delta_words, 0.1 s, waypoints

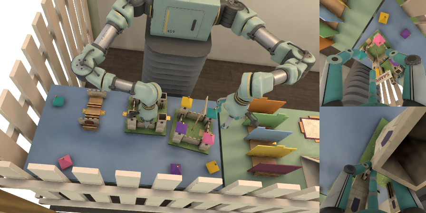R 58 1061 499, 2 100 -7, 6 7 100, 2, tips 0 -11 147, 7 5 146, -6 5 147. L 366 841 431, 0 100 0, -43 0 -90, 68, tips 0 42 147, 36 -21 147, -36 -21 147. Base. Camera 1129, 10 87 48, 99 -11 0

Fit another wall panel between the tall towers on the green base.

R up 1 tipaway 0 open 17t500490500i508504500m490505500 L left 1 cw 1 open 1t500500499i501500500m499500500 B500500500
